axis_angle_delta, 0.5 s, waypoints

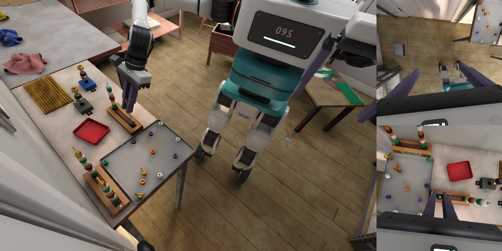R 475 -393 133, 36 -9 -93, -26 -97 0, 18. L 380 159 393, 0 0 -100, 0 -100 0, 128. Base. Camera 802 9 667, -56 -25 -79, -49 87 8

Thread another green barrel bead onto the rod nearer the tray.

right position: 0.0 0.0 -7.4; rotation: -0.01 -0.96 0.27 0.2; gripper: 1.5
left position: 0.0 0.0 0.0
